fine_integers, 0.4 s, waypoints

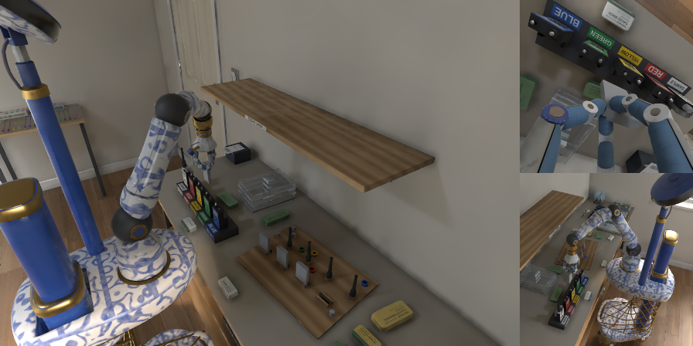R 416 312 251, 0 4 -100, 0 100 4, 9, tips 0 -9 144, 12 6 146, -13 7 146. Base. Camera 14 -806 915, 43 74 -51, 86 -52 -2
41611,31186,25084,75,31398,697,871,0,-928,14445,1190,598,14619,-1288,659,14630,0,0,0

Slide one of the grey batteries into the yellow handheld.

41116,34433,21872,94,31400,845,1060,0,521,13595,-1699,-429,12720,1711,-443,12630,-8,-10,0
